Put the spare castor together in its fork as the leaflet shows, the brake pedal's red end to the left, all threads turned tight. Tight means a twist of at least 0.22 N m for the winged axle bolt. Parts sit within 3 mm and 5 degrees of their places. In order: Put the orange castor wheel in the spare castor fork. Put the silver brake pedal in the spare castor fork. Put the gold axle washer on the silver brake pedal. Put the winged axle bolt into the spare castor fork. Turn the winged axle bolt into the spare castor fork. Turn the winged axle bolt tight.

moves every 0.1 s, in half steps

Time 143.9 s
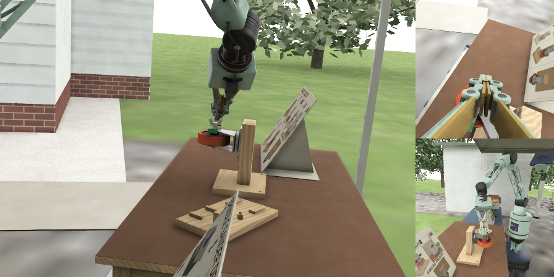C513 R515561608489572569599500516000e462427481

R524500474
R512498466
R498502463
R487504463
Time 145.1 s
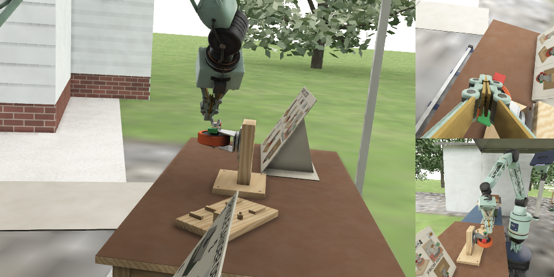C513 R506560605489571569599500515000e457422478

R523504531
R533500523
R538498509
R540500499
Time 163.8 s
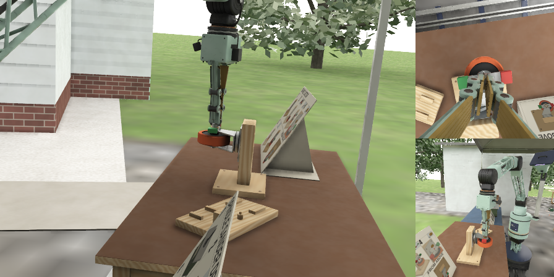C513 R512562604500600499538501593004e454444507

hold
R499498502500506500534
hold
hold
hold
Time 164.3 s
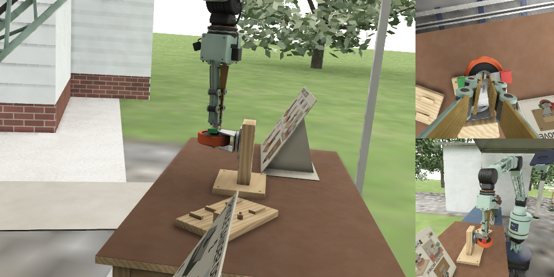C513 R512562604500600499540501592020e454444507

R501502498
hold
R500498500
R500492500
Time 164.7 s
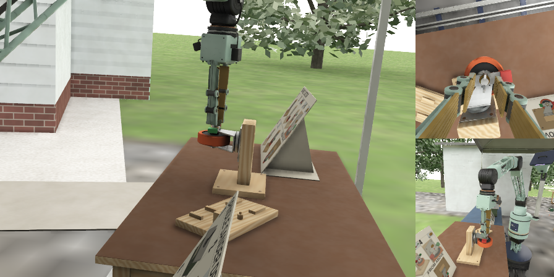C513 R512562604500600499540501591040e454444507

R498482499500500500540
R498466499500500500540
R496452500500498500540
R486440502500498500540
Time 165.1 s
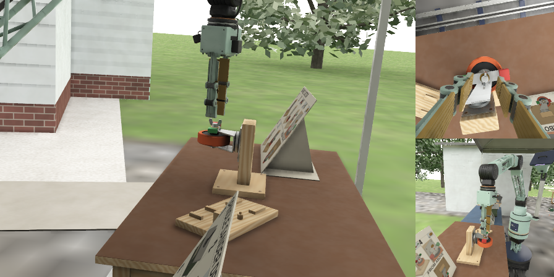C513 R511555604500600500540500592057e453442506

R479432503500500500540
R477434502500500500529
R481448502
R486466502
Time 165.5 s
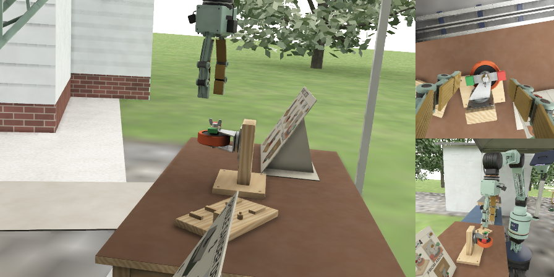C513 R507541605500600500540499592100e449437503

R492478503
hold
R498500499
hold
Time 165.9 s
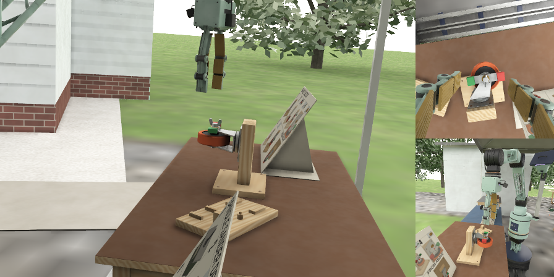C513 R505539605500600500540500592100e448437503

hold
hold
hold
hold
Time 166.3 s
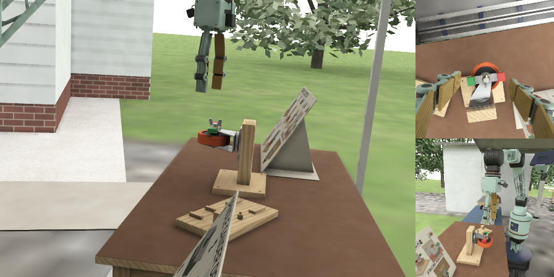C513 R505539605500600500540500592100e448437503

hold
hold
hold
hold
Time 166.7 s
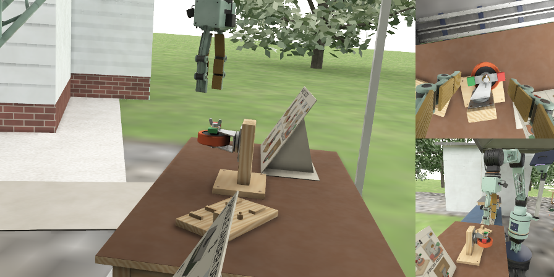C513 R505539605500600500540500592100e448437503

done
